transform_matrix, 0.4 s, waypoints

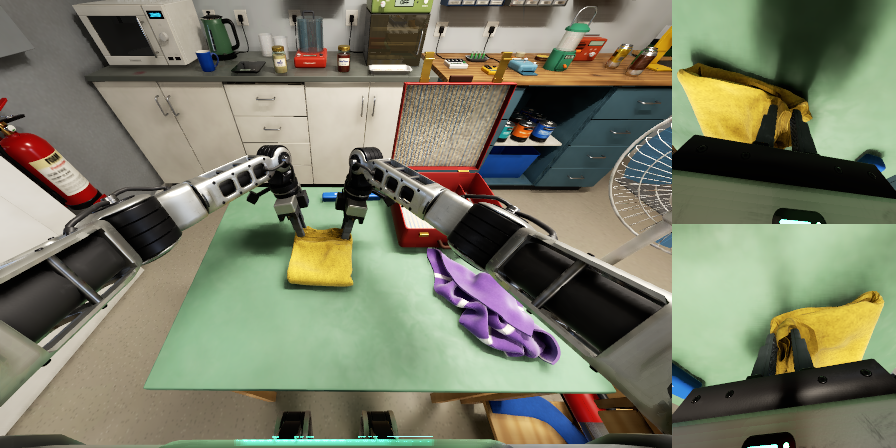R 518 -27 38, -20 20 -96, -98 -3 19, 20. L 526 98 39, -20 -20 -96, 98 -3 -19, 20. Base. Head 0 49. Camera 118 0 525, 66 0 -75, 0 -100 0
right matrix: -0.011 -0.980 -0.196 0.518 -0.980 -0.028 0.198 -0.027 -0.200 0.195 -0.960 0.038; gripper: 0.020
left matrix: -0.010 0.980 -0.197 0.526 0.979 -0.031 -0.203 0.098 -0.205 -0.194 -0.959 0.039; gripper: 0.020
base: 0.000 0.000 0.000
head: -0.001 0.849

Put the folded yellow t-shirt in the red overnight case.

right matrix: 0.003 -0.981 -0.193 0.533 -0.987 -0.035 0.159 -0.027 -0.163 0.190 -0.968 0.045
left matrix: 0.000 0.982 -0.190 0.542 0.987 -0.030 -0.155 0.098 -0.158 -0.188 -0.969 0.048
